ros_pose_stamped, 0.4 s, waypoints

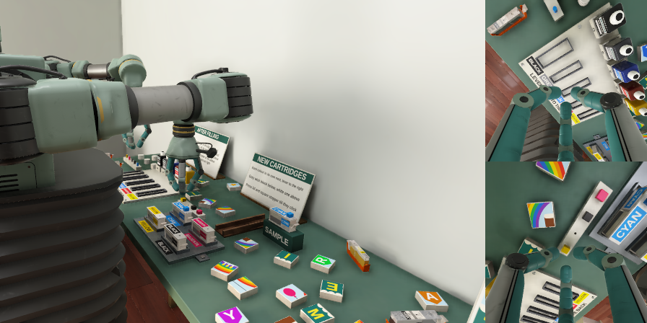R 445 108 55, 0 0 -100, -100 0 0, 24, tips 0 -20 146, 18 10 146, -18 10 146. L 396 383 129, 0 0 -100, 100 -2 0, 17, tips 0 16 147, 14 -8 147, -14 -9 146. Base. Camera 42 -746 390, 56 79 -26, 82 -56 5
right_pose: {position: {x: 0.4449, y: 0.1083, z: 0.0552}, orientation: {x: 0.707, y: -0.707, z: 0.000, w: 0.000}}
right_gripper: {position: 0.0243}
right_thumb: {thumb_x: 0.0000, thumb_y: -0.0200, thumb_z: 0.1464}
right_index: {index_x: 0.0177, index_y: 0.0099, index_z: 0.1465}
right_middle: {middle_x: -0.0176, middle_y: 0.0100, middle_z: 0.1463}
left_pose: {position: {x: 0.3956, y: 0.3832, z: 0.1291}, orientation: {x: 0.713, y: 0.702, z: 0.000, w: 0.001}}
left_gripper: {position: 0.0169}
left_thumb: {thumb_x: 0.0000, thumb_y: 0.0165, thumb_z: 0.1467}
left_index: {index_x: 0.0145, index_y: -0.0083, index_z: 0.1467}
left_middle: {middle_x: -0.0139, middle_y: -0.0085, middle_z: 0.1464}
base: {forward: 0.0000, left: 0.0000, turn_left: 0.000}

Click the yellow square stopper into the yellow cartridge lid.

right_pose: {position: {x: 0.4445, y: 0.1090, z: 0.0298}, orientation: {x: 0.704, y: -0.710, z: -0.004, w: 0.000}}
right_gripper: {position: 0.0238}
right_thumb: {thumb_x: 0.0000, thumb_y: -0.0204, thumb_z: 0.1460}
right_index: {index_x: 0.0175, index_y: 0.0095, index_z: 0.1465}
right_middle: {middle_x: -0.0173, middle_y: 0.0096, middle_z: 0.1463}
left_pose: {position: {x: 0.3956, y: 0.3830, z: 0.1289}, orientation: {x: 0.713, y: 0.702, z: 0.000, w: 0.001}}
left_gripper: {position: 0.0171}
left_thumb: {thumb_x: 0.0000, thumb_y: 0.0162, thumb_z: 0.1466}
left_index: {index_x: 0.0142, index_y: -0.0086, index_z: 0.1464}
left_middle: {middle_x: -0.0138, middle_y: -0.0086, middle_z: 0.1464}
